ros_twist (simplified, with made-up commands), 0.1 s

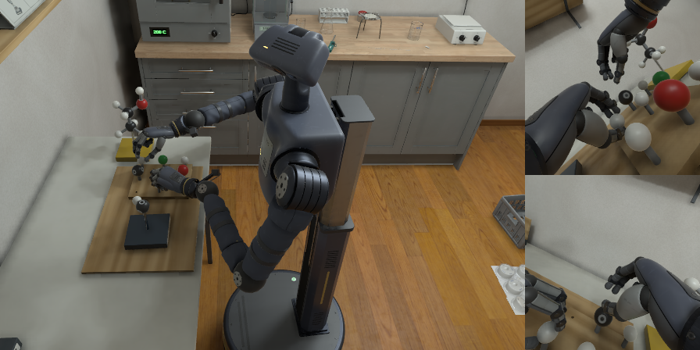R 509 -257 139, 55 39 -74, 79 4 61, 18, tips 16 30 125, 24 63 126, 6 63 125, -10 40 66, -21 39 59. L 457 -185 72, 57 -40 -72, -59 41 -70, 23, tips 15 -26 125, 24 -64 126, 6 -65 125, -10 -40 66, -21 -39 59. Base. Camera 284 908 1038, -13 -75 -65, -99 14 4

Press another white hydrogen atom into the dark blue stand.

right_twist: {linear: {x: 0.000, y: 0.000, z: 0.000}, angular: {x: 0.00, y: 0.00, z: 0.00}}
right_gripper: {position: 0.008}
right_thumb: {thumb_x: 0.004, thumb_y: 0.015, thumb_z: 0.000}
right_index: {index_x: 0.000, index_y: -0.020, index_z: 0.001}
right_middle: {middle_x: 0.000, middle_y: -0.016, middle_z: 0.000}
right_ring: {ring_x: 0.000, ring_y: 0.000, ring_z: 0.000}
right_little: {little_x: 0.000, little_y: 0.000, little_z: 0.000}
left_twist: {linear: {x: 0.000, y: -0.001, z: 0.047}, angular: {x: 0.00, y: 0.00, z: 0.00}}
left_gripper: {position: 0.007}
left_thumb: {thumb_x: 0.004, thumb_y: -0.027, thumb_z: -0.008}
left_index: {index_x: 0.000, index_y: 0.012, index_z: -0.004}
left_middle: {middle_x: 0.000, middle_y: 0.000, middle_z: 0.000}
left_ring: {ring_x: 0.000, ring_y: 0.000, ring_z: -0.010}
left_little: {little_x: 0.005, little_y: 0.000, little_z: -0.010}
cmd_vel: {linear: {x: 0.000, y: 0.000}, angular: {z: 0.00}}
